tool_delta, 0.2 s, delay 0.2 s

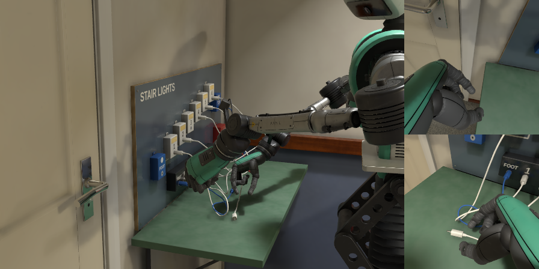R 132 510 1411, -7 81 -58, -99 2 14, 14, tips 15 26 125, 16 67 125, 7 43 74, -10 40 66, -21 39 60. L 6 388 1131, 8 80 60, 97 -21 15, 14, tips 15 -26 125, 15 -67 125, 7 -43 74, -10 -40 66, -21 -39 59. Base. Camera 1389, 0 23 97, 100 -1 0

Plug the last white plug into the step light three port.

R483509520504500491500t501500500i500500500m500500500r500500500l500500499 L500500500500500500501t500500500i500500500m500499500r500500500l500500499 B500500500
